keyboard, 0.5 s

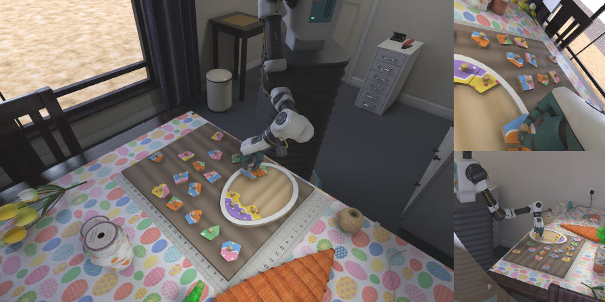R 85 660 638, 0 100 0, -99 0 15, 2, tips 16 34 125, 16 58 126, 6 44 69, -10 41 61, -22 40 56. Base. Camera 723, 0 67 74, 100 0 0

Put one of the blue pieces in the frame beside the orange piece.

> d3 f1 w2 q2 x1
